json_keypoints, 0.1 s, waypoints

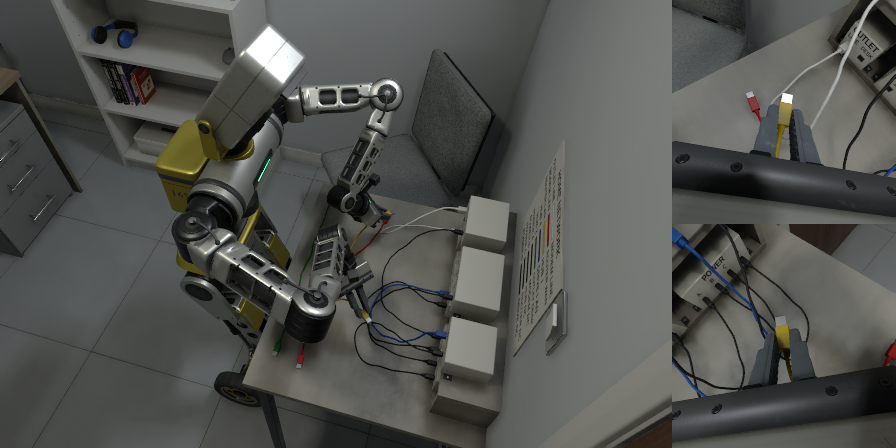R 402 -143 137, 51 -40 -77, -63 -78 -1, 14. L 385 198 113, 51 49 -71, 68 -73 -1, 14. Base. Camera 493 -754 1285, -16 59 -79, 96 28 1
{"right": {"points": [341.6, -95.2, 228.5, 412.8, -129.8, 136.7, 391.7, -156.2, 136.5]}, "left": {"points": [323.0, 139.8, 197.4, 396.1, 186.0, 112.6, 373.0, 210.7, 112.8]}, "base": [0.0, 0.0, 0.000]}

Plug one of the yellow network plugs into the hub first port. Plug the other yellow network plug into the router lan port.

{"right": {"points": [343.8, -72.7, 239.5, 416.1, -101.8, 147.7, 406.2, -119.2, 147.6]}, "left": {"points": [326.6, 147.3, 203.4, 402.2, 187.2, 118.6, 391.0, 203.8, 118.8]}}
